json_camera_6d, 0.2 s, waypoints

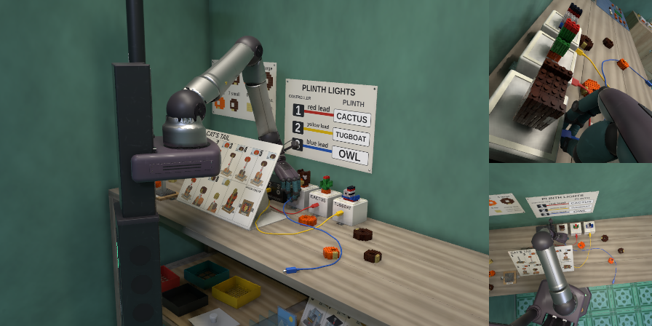R 173 125 1812, 5 96 26, 52 20 -83, 5, tips 13 38 123, 26 56 126, 7 58 126, -10 43 56, -22 42 51. Base. Camera 602, 0 -97 -24
{"arm": {"position": [0.173, 0.125, 1.812], "rotation": [0.853, -0.175, 0.492, 0.520, 0.202, -0.830], "gripper": 0.005, "thumb": [0.013, 0.038, 0.123], "index": [0.026, 0.056, 0.126], "middle": [0.007, 0.058, 0.126], "ring": [-0.010, 0.043, 0.056], "little": [-0.022, 0.042, 0.051]}, "base": [0.000, 0.000, 0.000]}

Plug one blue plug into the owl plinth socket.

{"arm": {"position": [0.174, 0.124, 1.815], "rotation": [0.859, -0.179, 0.479, 0.508, 0.203, -0.837], "gripper": 0.000, "thumb": [0.020, 0.076, 0.103], "index": [0.020, 0.036, 0.116], "middle": [0.004, 0.035, 0.113], "ring": [-0.010, 0.043, 0.056], "little": [-0.021, 0.041, 0.051]}, "base": [0.000, 0.000, 0.000]}
